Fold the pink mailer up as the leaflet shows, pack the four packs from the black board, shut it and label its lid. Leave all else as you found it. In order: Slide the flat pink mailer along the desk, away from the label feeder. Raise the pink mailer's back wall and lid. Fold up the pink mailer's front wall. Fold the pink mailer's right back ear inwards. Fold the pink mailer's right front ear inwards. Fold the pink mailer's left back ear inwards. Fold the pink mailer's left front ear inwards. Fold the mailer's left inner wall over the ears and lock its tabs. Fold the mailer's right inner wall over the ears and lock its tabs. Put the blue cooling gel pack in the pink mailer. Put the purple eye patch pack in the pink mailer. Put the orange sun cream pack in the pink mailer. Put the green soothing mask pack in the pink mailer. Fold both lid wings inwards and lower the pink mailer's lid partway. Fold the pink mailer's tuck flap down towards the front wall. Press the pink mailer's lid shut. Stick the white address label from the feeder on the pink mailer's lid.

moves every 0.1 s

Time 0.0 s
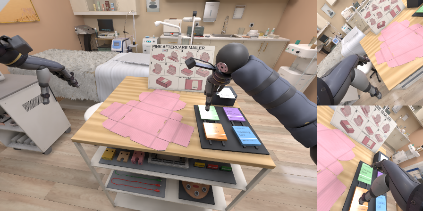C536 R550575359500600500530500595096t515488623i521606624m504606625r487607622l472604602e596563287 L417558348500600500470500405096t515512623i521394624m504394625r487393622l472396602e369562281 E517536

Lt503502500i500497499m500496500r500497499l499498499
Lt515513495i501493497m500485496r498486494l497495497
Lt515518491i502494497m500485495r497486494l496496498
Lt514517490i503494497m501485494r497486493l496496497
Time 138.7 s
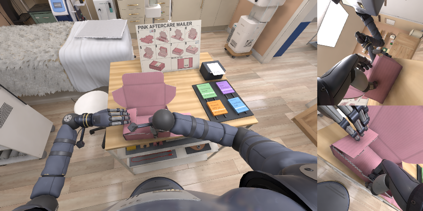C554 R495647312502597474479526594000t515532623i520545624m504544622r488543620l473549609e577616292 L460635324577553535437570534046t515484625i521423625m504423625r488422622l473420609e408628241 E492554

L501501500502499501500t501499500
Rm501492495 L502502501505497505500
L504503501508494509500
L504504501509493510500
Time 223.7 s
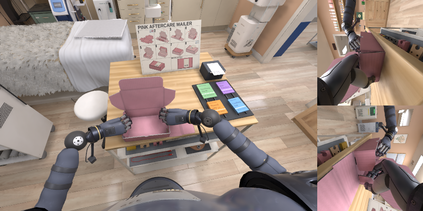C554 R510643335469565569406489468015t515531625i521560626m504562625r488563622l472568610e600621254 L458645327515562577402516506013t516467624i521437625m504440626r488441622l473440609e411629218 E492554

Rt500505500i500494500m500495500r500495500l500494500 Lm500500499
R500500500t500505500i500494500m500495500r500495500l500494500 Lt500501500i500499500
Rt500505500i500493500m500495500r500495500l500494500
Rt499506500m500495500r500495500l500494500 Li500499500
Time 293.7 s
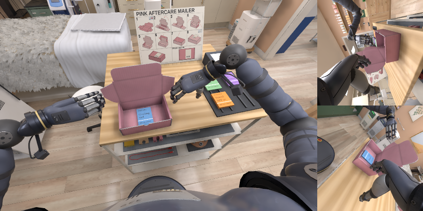C554 R530608335496598517402500481091t515494624i521600625m504600625r487600622l472600605e611593288 L436598323512545589401515507078t515500624i521407625m504407625r487406621l472406607e387614217 E492554

R557504523504500500500
R554506528506500501500
R551506532507500501500
R549507534508500501500
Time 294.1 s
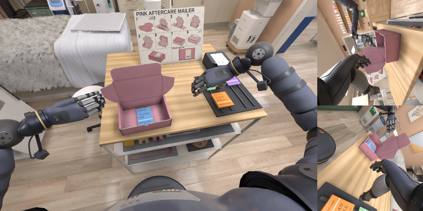C554 R556610348494596526402499481091t515494624i521600625m504600625r487600622l472600605e620587279 L436598323512545589401515506078t515500624i521407625m504407625r487406621l472406607e387614217 E492554

R548508534508500501500
R548508534509500501500
R548507535509500501500
R548507535509500501500
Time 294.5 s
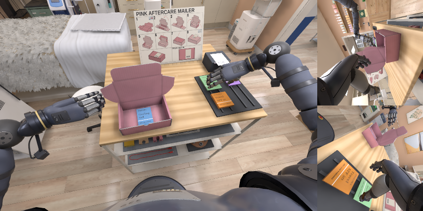C554 R575613360492593536402499480091t515494624i521600625m504600625r487600622l472600605e620587279 L436598323512545589401515506078t515500624i521407625m504407625r487406621l472406607e387614217 E492554

R548507535509500501500
R545508534508500501500
R541509534506500500500
R534511533504500500500
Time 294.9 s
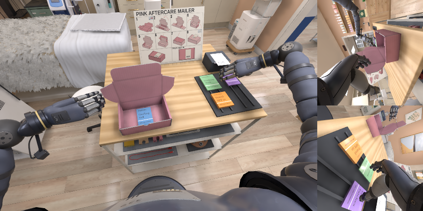C554 R597617377490587547402499480091t515494624i521600625m504600625r487600622l472600605e616586287 L436598323512545589401514506078t515500624i521407625m504407625r487406621l472406607e387614217 E492554

R527511531
R517509523
R506504511
hold
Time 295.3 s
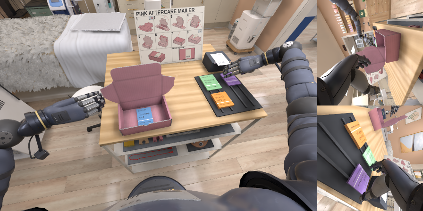C554 R606620386489587549402499480091t515494624i521600625m504600625r487600622l472600605e609581298 L436598323512545589401515506078t515500624i521407625m504407625r487406621l472406607e387614217 E492554

R500499500
hold
hold
R500509501
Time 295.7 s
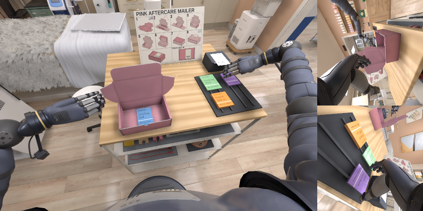C554 R606620386490587549402500480091t515494624i521600625m504600625r487600622l472600605e609581298 L436598323512545589401515506078t515500624i521407625m504407625r487406621l472406607e387614217 E492554

R500518500
R500522500
R500520501
R500512501
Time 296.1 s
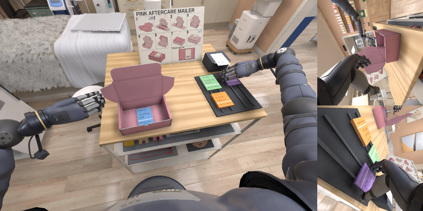C554 R606627387490587549402500480091t515494624i521600625m504600625r487600622l472600605e607583299 L436598323512545589401515506078t515500624i521407625m504407625r487406621l472406607e387614217 E492554

R500504500
hold
hold
Rt500504500i500495500m500496500r500496500l500497502
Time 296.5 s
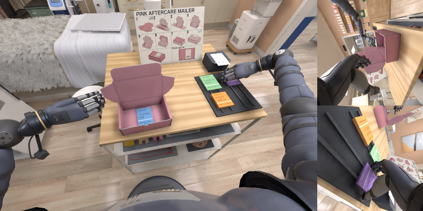C554 R606629387490587549402500480091t515494624i521600625m504600625r487600622l472600605e606583299 L436598323512545589401515506078t515500624i521407625m504407625r487406621l472406607e387614217 E492554

Rt500505500i500494500m500495500r500495500l500496502
Ri500495500m500495500r500495500
Rt500504500i500494500m500495500r500495500l500498501
Rt500504500i500494500m500495500r500495500l500496502
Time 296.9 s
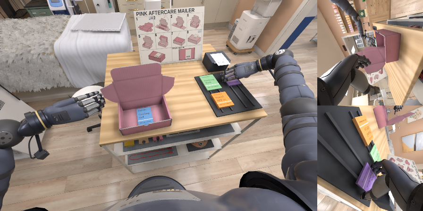C554 R606629387490587549402500480079t515499625i521592625m504594625r487594622l473596607e606583299 L436598323512545589401515506078t515500624i521407625m504407625r487406621l472406607e387614217 E492554

Rt500504500i500494500m500495500r500495500
Rt500504500i500494500m500495500r500495500l500496502
Rt500499500i500499500m500495500r500495500l500497501
Rt500502500i500498500m499500500r500494500l500494501
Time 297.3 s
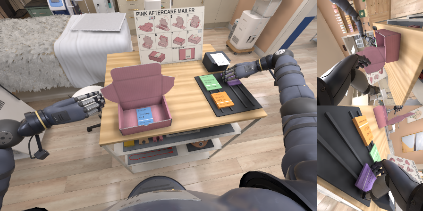C554 R606629387490587549402500480073t515501624i521588625m504588625r487587622l473590609e606583299 L436598323512545589401515506078t515500624i521407625m504407625r487406621l472406607e387614217 E492554

Rt500509501i500496501m499500500r500496500l500495500
Rt500516501i500493501m500499500l499498499
Rt500516500i500492500m500496499
R500497499i500491500
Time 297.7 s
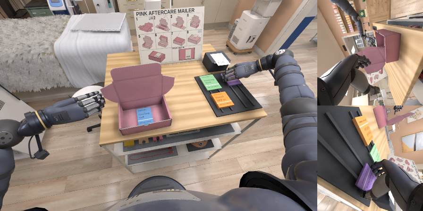C554 R606629387490587549402500480071t515504625i521589626m504590626r488584622l473584610e606583299 L436598323512545589401515506078t515500624i521407625m504407625r487406621l472406607e387614217 E492554

R497482496
R492466491
R480466482
R469475474e522509468
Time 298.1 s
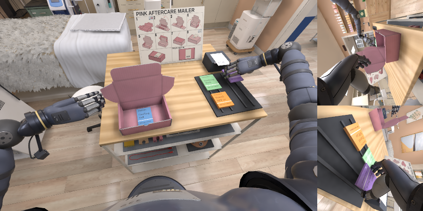C554 R602619383491587549402500480070t515504625i521589625m504589625r488583622l472585609e612585293 L436598323512545589401515506078t515500624i521407625m504407625r487406621l472406607e387614217 E492554

R460485467e523508464
R454490463
R450493461
R450493461
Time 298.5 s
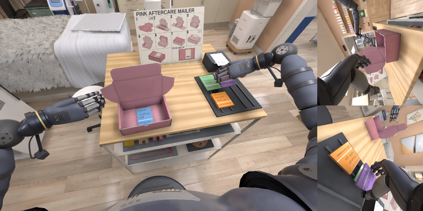C554 R585614370491587549402501481070t515504625i521589625m504589625r488583622l472585609e620588278 L436599323512545589401514506078t515500624i521407625m504407625r487406621l472406607e387614217 E492554

R450494461
R451494461
R451494461
R451494461
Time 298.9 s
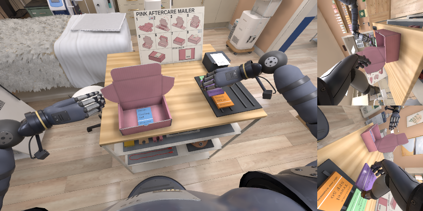C554 R561611352491587549402501481070t515504625i521589625m504589625r488583622l472585609e624587269 L436599323512545589401515506078t515500624i521407625m504407625r487406621l472406607e387614217 E492554

R450494464
R448495468
R446496473
R445498478
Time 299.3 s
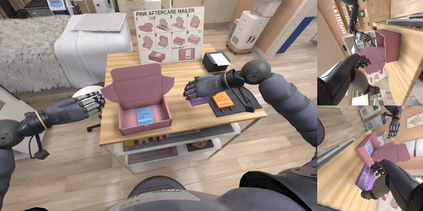C554 R539609338491587549402501481070t515504625i521589625m504589625r488583622l472585609e621591272 L436599323512545589401514506078t515500624i521407625m504407625r487406621l472406607e387614217 E492554

R444499483
R443499486
R443499488
R443500489
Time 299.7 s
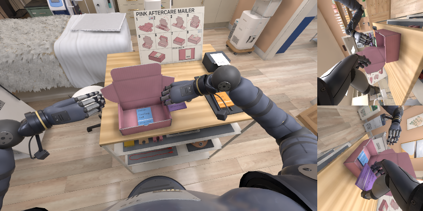C554 R517609333491587549402500481070t515504625i521589625m504589625r488583622l472585609e605601286 L436599323512545589401514506078t515500624i521407625m504407625r487406621l472406607e387614217 E492554

R443500489e446520528
R444501490e444518524
R449505490
R456510492 L500500500500501500500
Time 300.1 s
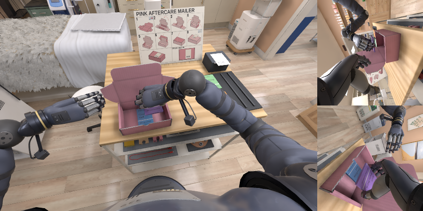C554 R491610328491587549402500481070t515504625i521589625m504589625r488583622l472585609e583609297 L436599323512545589401515506078t515500624i521407625m504407625r487406621l472406607e387614217 E492554

R473508494t501513500m501495500
R490503497
hold
hold
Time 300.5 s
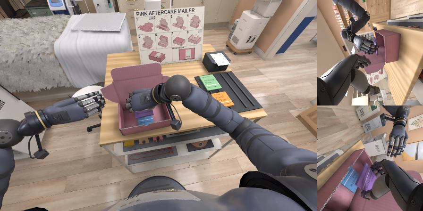C554 R483612327491587549402500480070t515504625i521588625m505589625r488583622l472585609e576610299 L436599323513545588401514507078t515500624i521407625m504407625r487406621l472406607e387614217 E492554

hold
hold
R500515500
R500530500
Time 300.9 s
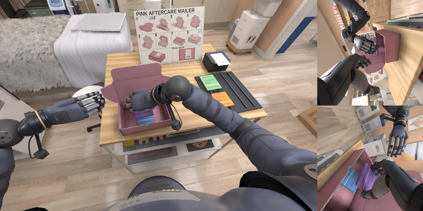C554 R483614327490587549402500480070t515504625i521588625m505589625r488583622l472585609e577611297 L436599323513545588401515507078t515500624i521407625m504407625r487406621l472406607e387614217 E492554

R500536500500501500500
R500534500
R500527500
R500519499
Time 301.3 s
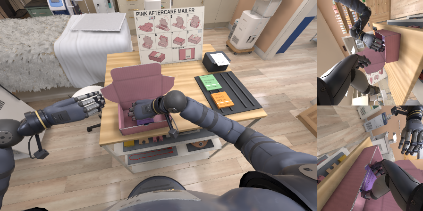C554 R483628327491587549402500481070t515504625i521588625m505589625r488583622l472585609e580616290 L436598323513545588401514507078t515500624i521407625m504407625r487406621l472406607e387614217 E492554

R501510500
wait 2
R500502500
Rt501510500i499493500m500497500
Rt500503500i500498500m500499500
Rt500499500i500501500m500501500r500501500l500501500
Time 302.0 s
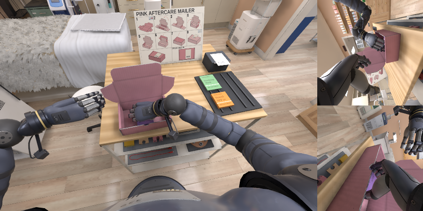C554 R483630327490587549402500481071t515503624i520589625m504589625r488583622l472585609e581616289 L436598323513545589401514507078t515500624i521407625m504407625r487406621l472406607e387614217 E492554

Rt500498500i500502500m500502500r500503500l500503500
Rt500497500i500503500m500503500r500504500l500504500
Rt500496500i500504500m500504500r500505500l500504500
Rt501489499i501514499m500512500r500516500l500514494
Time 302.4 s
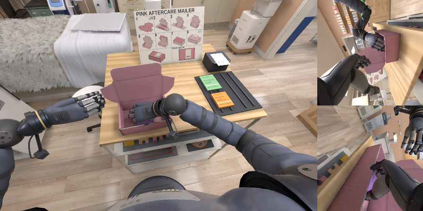C554 R483631327491587549402500481078t514499624i520592625m504593625r487588622l472590609e581616289 L436598323513545588401514507078t515500624i521407625m504407625r487406621l472406607e387614217 E492554

Rr500514500l500513494
Ri500507500r500510500l500508496
Rt500499500r500505500
hold
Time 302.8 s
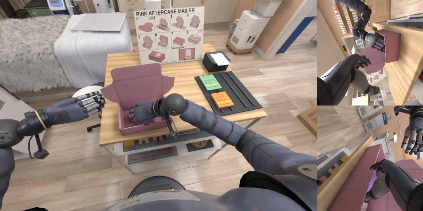C554 R483631327491587549402500481096t515490623i521604625m504603625r487603622l472601604e581616289 L436598323513545588401514507078t515500624i521407625m504407625r487406621l472406607e387614217 E492554

hold
hold
R500499500
R500495500
R500476500
